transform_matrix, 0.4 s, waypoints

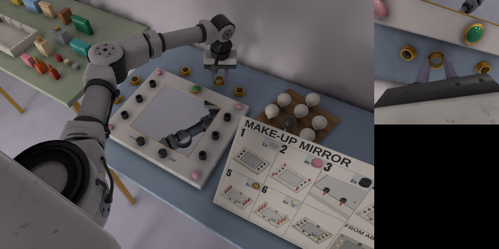R 868 35 54, 2 -1 -100, -46 89 -1, 32. Base. Camera 243 -260 787, 44 33 -83, 53 -85 -6
matrix: -0.888 -0.460 0.017 0.868 -0.460 0.888 -0.007 0.035 -0.012 -0.014 -1.000 0.054; gripper: 0.032
base: 0.000 0.000 0.000

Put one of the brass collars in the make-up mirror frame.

matrix: -0.973 -0.229 0.009 0.722 -0.229 0.973 -0.004 -0.016 -0.008 -0.006 -1.000 0.095; gripper: 0.000
